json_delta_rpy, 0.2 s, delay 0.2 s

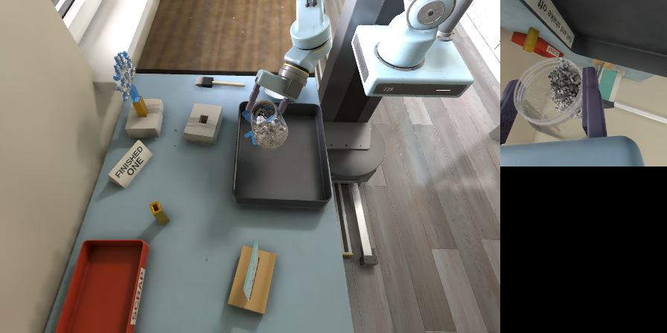R 427 -441 113, 62 -38 -68, 8 90 -44, 61. Base. Camera 865 -498 614, -51 0 -86, -2 100 1

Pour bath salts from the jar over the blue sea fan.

{"arm": {"position": {"x": 8.8, "y": -1.4, "z": 0.0}, "rotation": {"roll": 0.1, "pitch": -0.2, "yaw": 0.0}, "grip": 0.72}}
